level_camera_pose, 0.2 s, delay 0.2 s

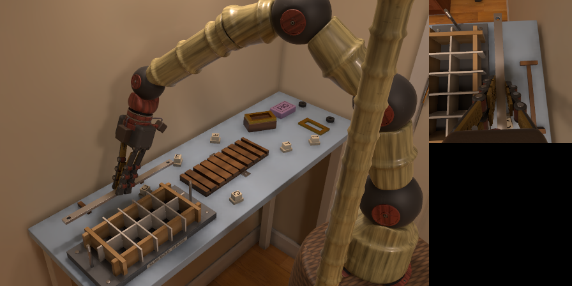R -226 739 892, -28 92 -28, -73 -1 69, 17. Camera 834, 1 56 83, 100 -2 0
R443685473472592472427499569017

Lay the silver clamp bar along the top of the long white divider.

R456679455473592472427500568000
